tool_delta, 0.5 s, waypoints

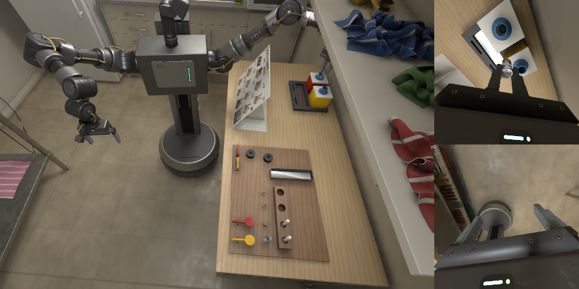R -486 795 532, 0 100 0, -100 0 -6, 110. L 606 738 972, -1 100 -1, 68 0 -74, 22. Base. Camera 949, 2 84 55, 100 -2 0

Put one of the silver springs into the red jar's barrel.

R500500500 L566471509500501500490 B500500500
